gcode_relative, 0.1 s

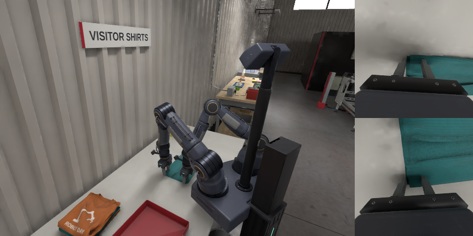R 317 110 21, 10 -5 -99, 43 -90 9, 40. L 455 174 21, -2 -11 -99, 43 -90 9, 40. Base. Camera -444 778 889, 73 -56 -39, -59 -81 4

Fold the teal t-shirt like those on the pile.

T1 G91 G1 X-0.2 Y-0.1 Z-1.1
